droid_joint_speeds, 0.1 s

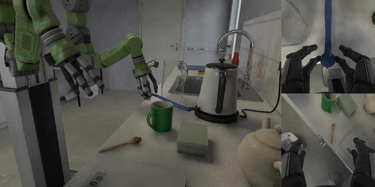R joints 29 -30 61 100 145 145 142, 441 -293 186, 43 17 -89, 75 -62 24, 126, tips 18 -74 147, 18 74 147, -18 74 147, -18 -74 147. L joints -13 -4 21 100 139 119 -124, 523 99 61, 35 -7 -93, -13 -99 3, 55, tips 18 35 147, 18 -35 147, -18 -26 151, -18 26 151. Torso joints 830. Camera 764 -755 339, -31 90 -30, 95 32 -1

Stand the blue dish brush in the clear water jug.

[0.00, 0.00, 0.00, 0.00, 0.00, 0.00, 0.00, 0.00, 0.000, 0.000, 0.000, 0.000, 0.000, 0.000, 0.000, 0.000, 0.000, 0.000, 0.000, 0.000, -0.03, 0.06, 0.26, 0.12, -0.21, 0.26, -0.10, 0.56, 0.000, 0.000, 0.000, 0.000, 0.000, 0.000, 0.000, 0.000, 0.000, 0.000, 0.000, 0.000, 0.000]
